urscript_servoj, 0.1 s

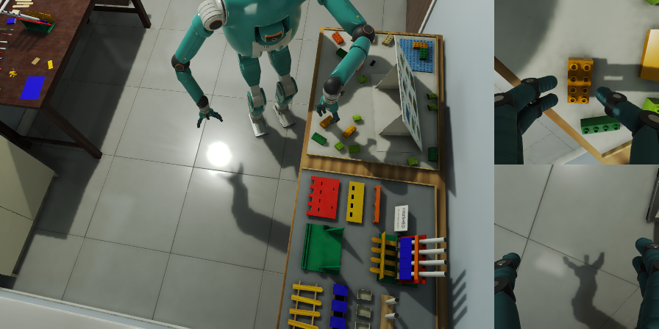R joints 8 44 -59 59 -150 18 132, 73 -419 340, 0 -1 -100, 1 100 -1, 126, tips 0 -75 146, 12 74 147, -12 74 147. L joints 90 40 -59 79 -105 94 74, 567 101 837, 0 0 -100, 95 32 0, 43, tips 0 31 145, 12 -30 146, -12 -29 146. Torso joints 425. Base. Camera 1325 -385 2304, -41 4 -91, 32 94 -10
servoj([0.1424, 0.7702, -1.0248, 1.0366, -2.6209, 0.3088, 2.2981]) # right
rq_move(0) # right
set_thumb([0.000, -0.075, 0.146]) # right
set_index([0.012, 0.074, 0.147]) # right
set_middle([-0.012, 0.074, 0.147]) # right
servoj([1.5673, 0.6909, -1.0291, 1.3720, -1.8264, 1.6473, 1.2936]) # left
rq_move(168) # left
set_thumb([0.000, 0.031, 0.145]) # left
set_index([0.012, -0.030, 0.146]) # left
set_middle([-0.012, -0.029, 0.146]) # left
set_torso([0.425])
set_base([0.000, 0.000, 0.0000])

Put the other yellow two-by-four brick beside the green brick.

servoj([1.5427, 0.6785, -1.0420, 1.3442, -1.8467, 1.6108, 1.2752]) # left
set_middle([-0.012, -0.030, 0.146]) # left
set_base([0.000, 0.000, -0.0001])
